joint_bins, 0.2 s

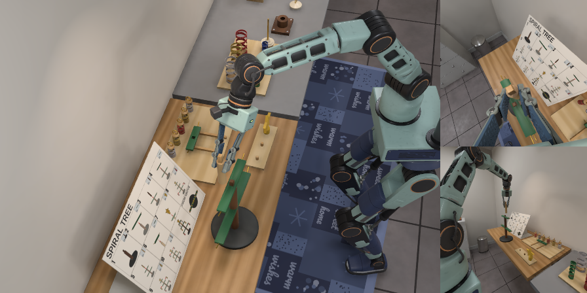R joints -35 29 -18 68 -149 -60 -45, 613 351 1189, 28 44 -85, 84 -55 0, 22. Torso joints 363. Base. Camera 540 1231 2435, 5 -60 -80, -100 -2 -5

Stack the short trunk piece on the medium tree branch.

124 115 128 150 127 139 124 2 128 128 128 128
